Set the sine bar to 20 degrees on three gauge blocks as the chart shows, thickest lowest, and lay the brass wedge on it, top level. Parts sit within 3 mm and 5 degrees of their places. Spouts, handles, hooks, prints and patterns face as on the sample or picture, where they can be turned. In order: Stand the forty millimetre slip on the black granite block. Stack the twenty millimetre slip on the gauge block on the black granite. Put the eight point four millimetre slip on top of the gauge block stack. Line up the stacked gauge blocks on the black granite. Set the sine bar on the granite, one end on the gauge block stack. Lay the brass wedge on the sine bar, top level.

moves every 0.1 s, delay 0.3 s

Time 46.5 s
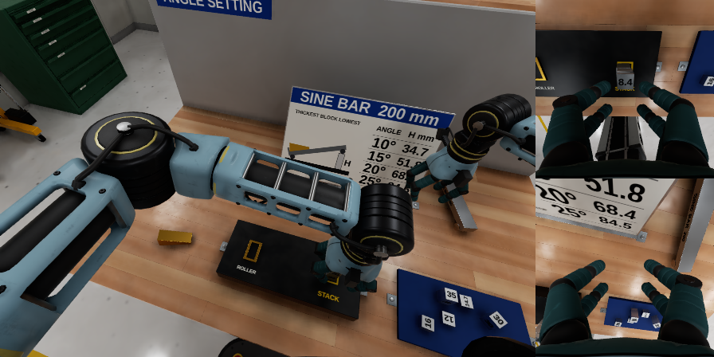C553 R592624335500600500600500492050t518467631i519533631m481533631r481467631e619558264 L531626287500600500596500471036t519526631i519474631m481474631r481526631e456559301

L499507499
hold
hold
hold
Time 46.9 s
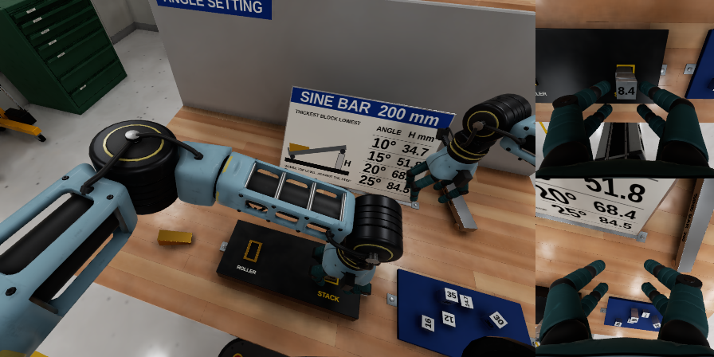C553 R592624335500600500600500492050t518467631i519533631m481533631r481467631e619558264 L531630287500600500596500471036t519526631i519474631m481474631r481526631e456561301

Lt500495500i500505500m500505500r500495500
Lt500489500i500511500m500511500r500489500
Lt500498500i500503500m500503500r500497500
Lt500491498i500514496m500514496r500486496
Lt500484493i500525489m500524489r500476489
